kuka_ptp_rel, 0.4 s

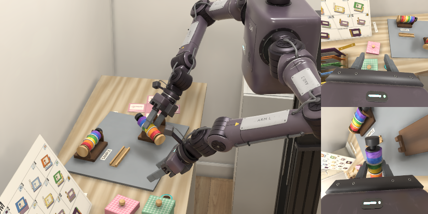R joints 51 57 -93 119 -12 -39 -22, 452 -75 119, 57 38 -73, -52 -52 -68, 40. L joints 79 96 -112 128 -15 -13 -103, 447 287 192, 63 -31 -71, -44 -90 0, 58. Torso joints 826. Base. Camera 518 1576 1171, -5 -86 -50, -100 6 1

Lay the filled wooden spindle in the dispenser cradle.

R: PTP_REL {A1 -0.67, A2 4.49, A3 9.50, A4 2.90, A5 -23.15, A6 -2.65, A7 38.21}
R: GRIP(36.1)
